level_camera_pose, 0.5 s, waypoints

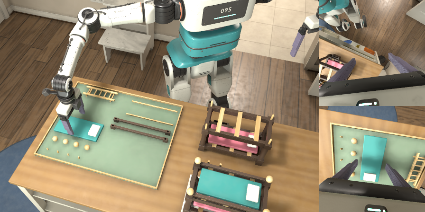R -371 1170 798, 0 100 0, 28 0 96, 107. L 614 901 976, 0 100 0, 95 0 31, 128. Base. Camera 1235, 0 80 60, 100 0 0
R407792449500600500528500596107 L654725494500600500595500531128 B500500500

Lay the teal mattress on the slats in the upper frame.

R407804450500600500528500596107
